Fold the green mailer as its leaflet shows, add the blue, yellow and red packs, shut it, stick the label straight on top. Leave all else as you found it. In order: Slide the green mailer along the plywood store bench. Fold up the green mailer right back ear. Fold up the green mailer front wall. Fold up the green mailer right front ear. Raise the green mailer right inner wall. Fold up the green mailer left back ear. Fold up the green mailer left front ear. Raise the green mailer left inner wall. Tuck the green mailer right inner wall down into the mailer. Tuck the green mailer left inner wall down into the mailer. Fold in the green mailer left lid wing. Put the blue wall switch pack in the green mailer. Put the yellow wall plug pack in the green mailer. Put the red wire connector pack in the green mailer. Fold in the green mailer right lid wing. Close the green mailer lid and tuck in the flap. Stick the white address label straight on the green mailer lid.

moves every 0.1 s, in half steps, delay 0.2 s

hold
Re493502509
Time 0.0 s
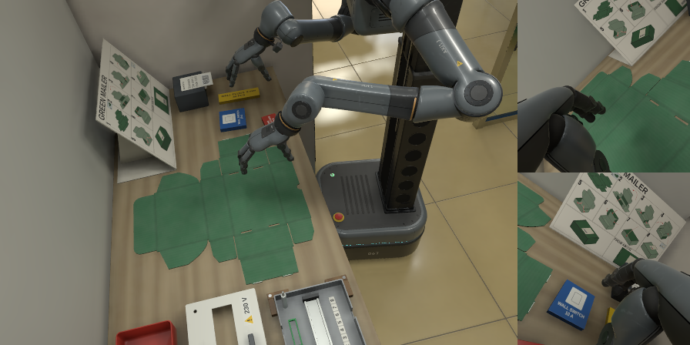C549 R468705527499600500400499501096t517487622i529606624m506607625r482607621e556693578 L480702437499600500600501499096t517513622i529394623m506393625r482393621e594656426

Re483502520
hold
hold
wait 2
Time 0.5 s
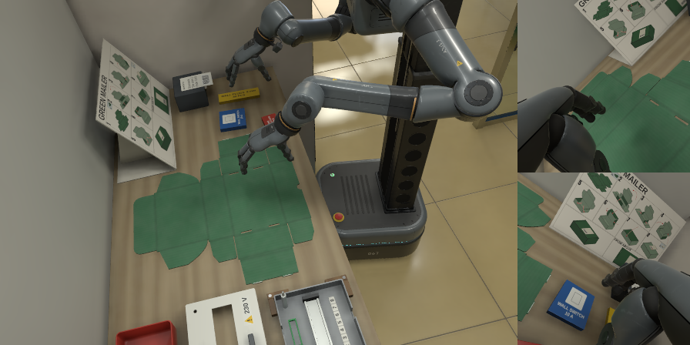C549 R468705527499600500400499501096t517487622i529606624m506607625r482607621e554693581 L480702437499600499600501499096t517513622i529394623m506393625r482393621e594656426

B497500503
B491500511
B482500522
B472499534
L510496497 B463498545
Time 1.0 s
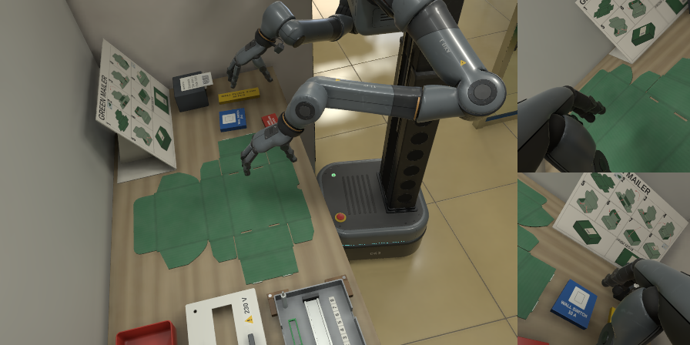C549 R469705526499600500400499500096t517487622i529606624m506607625r482607621e556693581 L482702436500600499600500500096t517513622i529394623m506393625r482393621e597656426

R508496497 B456498553
B450497558
B444497565
L502498502 B439496571
B435495575
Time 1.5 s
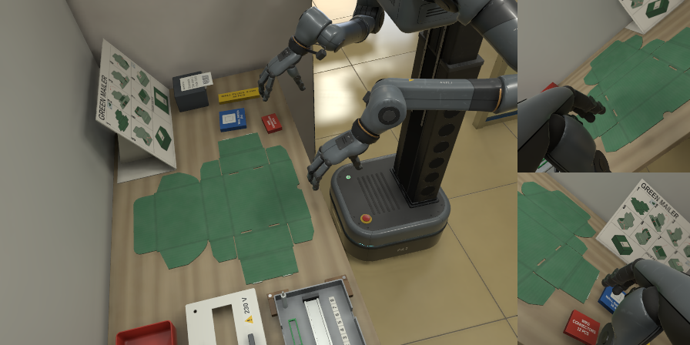C549 R498705506499600500402499480096t517487622i529606623m506607625r482607621e569693578 L529702421500600500598500520096t517513622i529394623m506393625r482393621e637655433

B433495578
L504498503 B432495577
B432495577
B435495576
R498500502 B438495571
